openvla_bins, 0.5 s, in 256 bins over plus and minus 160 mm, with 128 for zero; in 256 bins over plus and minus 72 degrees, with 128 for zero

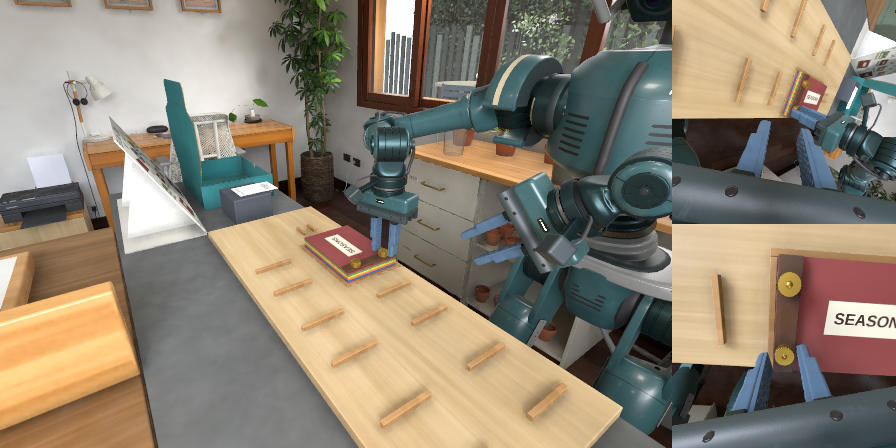R 98 47 733, 0 91 42, -76 -27 59, 29. L 206 31 520, -52 35 78, -45 -89 10, 30. Base. Camera 423, -1 -90 -43

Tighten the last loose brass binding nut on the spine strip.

128 128 128 128 92 111 66 128 128 128 128 128 128 70 128 128 128
